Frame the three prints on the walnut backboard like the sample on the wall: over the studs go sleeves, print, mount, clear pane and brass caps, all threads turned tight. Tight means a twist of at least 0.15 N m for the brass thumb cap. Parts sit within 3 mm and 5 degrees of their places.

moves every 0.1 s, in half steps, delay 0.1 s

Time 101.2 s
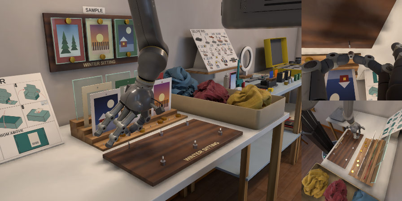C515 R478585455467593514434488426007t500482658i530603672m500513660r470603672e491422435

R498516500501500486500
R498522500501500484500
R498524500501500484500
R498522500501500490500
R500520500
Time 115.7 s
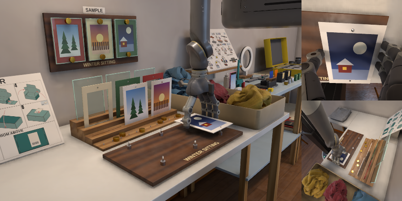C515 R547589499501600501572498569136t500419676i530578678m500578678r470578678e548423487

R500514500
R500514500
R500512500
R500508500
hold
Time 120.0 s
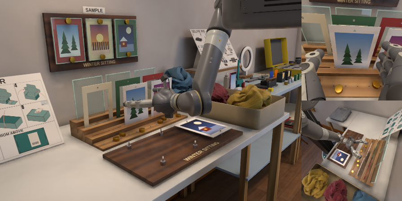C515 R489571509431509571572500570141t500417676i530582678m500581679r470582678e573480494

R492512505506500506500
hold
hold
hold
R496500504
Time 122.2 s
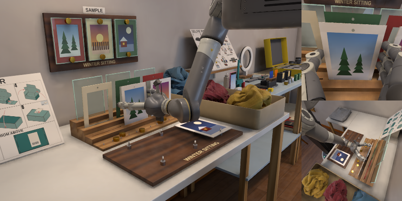C515 R482573518430505572572500570137t500419676i530579678m500579678r470579678e568482493

Rt500501501i500500501m500501500r500500501
Rt500504502i500499501m500500501r500499501
Rt500508502i500497501m500498501r500497501
R498498500i500495501m500496501r500495501
R498494500t500508502
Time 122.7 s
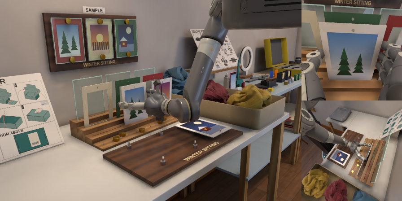C515 R482573518430505572572500570136t500420676i530579678m500579679r470579678e568482493

R500482500i500495501r500495501
R500466500e499466508
R502454496498500498500
R509448489496498494500
R524454476489500489500
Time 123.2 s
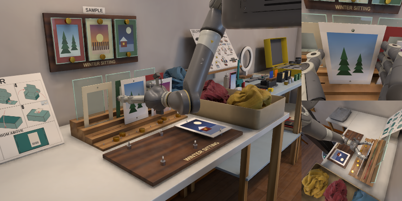C515 R483564517430508571571500570136t500419677i530578678m500579679r470579678e569471495

R537466457481500483500
R534478442478500478500
R521488437474500474500e480418499
R507498436474500474500
R499504436474500474500
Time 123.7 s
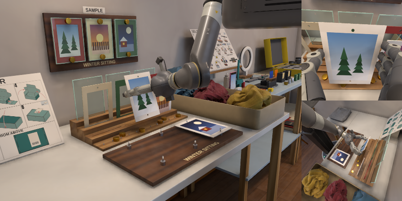C515 R490559502435538566572500570136t500419677i530578678m500579679r470579678e568449496

R497510436472500474500
R497516438472502474500
R495520437472500472500
R495522437472500472500
R495524437472500474500
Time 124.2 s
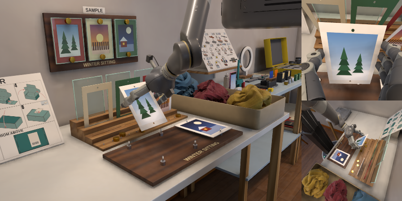C515 R490564484450568553572499569136t500419677i530578678m500579679r470579678e555434492

R497526436472500474500
R497528438472500472500
R495530437472500472500
R495532437474500474500
R494534439474502474500
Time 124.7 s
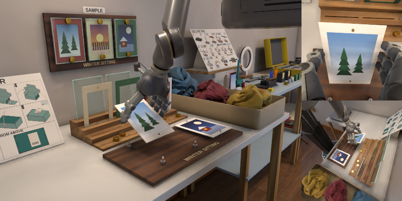C515 R490573466470590532572499569136t500419677i530578678m500579679r470579678e538426484

R496534440472500472500
R494534441472500472500e431488457
R494534443474500474500
R496534446474500476500
R495530454477500480500
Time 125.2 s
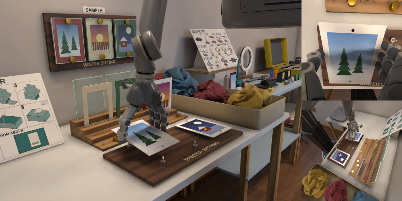C515 R490583449494599508572499569136t500419677i530578678m500579679r470579678e519424472

R496522466485500485500
R499512482493500491500
R500504494496500496500
hold
hold
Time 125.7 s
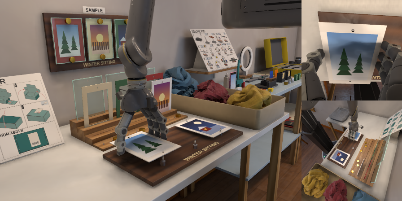C515 R489587443502600501572498569136t500419677i530578678m500579679r470579678e512424466

hold
R500504500
R500508500
R500512502
R500514502
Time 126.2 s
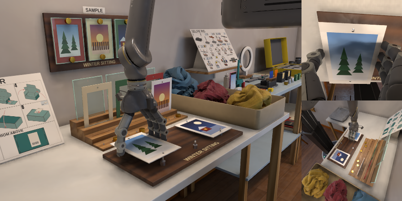C515 R489588444502600501572498569136t500419677i530578678m500579679r470579678e511426466

R500512502
R500512502
R500514500
R500516498
R500512500
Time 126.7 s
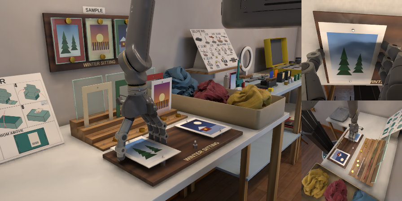C515 R489592444502600501572498569136t500419677i530578678m500579679r470579678e510430467

R500508500e504510506
hold
hold
hold
hold
Rt500504501i500498501m500498501r500498501
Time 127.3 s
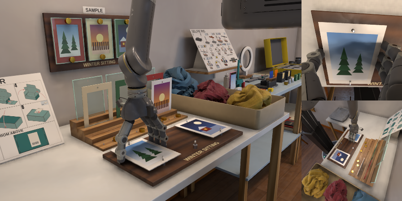C515 R489594444502600501572498569136t500419677i530579678m500579679r470579678e511431468

R502498500t500501500i500500501m500500501r500500501
Rt500498500i500502500m500502500r500502500
R500498500t500497500i500502500m500503500r500502500
R500496500t500496500i500504500m500504500r500504500
R500492500t500495500i500505500m500504500r500505500
R500482500
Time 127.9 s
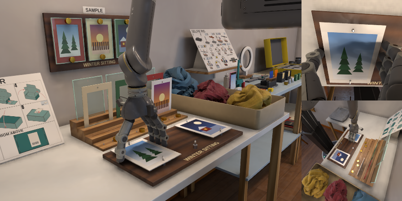C515 R489592444502600501572498569146t500415676i530584678m500584679r470584678e511430468

R500470500m500501500
R500464500m500501499
R500468500
R500480500
hold
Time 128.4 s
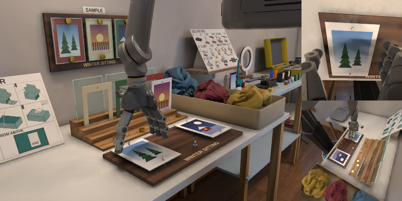C515 R489584444502600501572498569150t500412676i530585678m500585678r470586678e513422465

hold
hold
R505494512504500504500t500501500m500499500e510494507
R512486527509500509500t500504501i500499500m500498501r500499500e527490520
R521480544513500513500t500503500i500497500m500497500r500498500e555492542
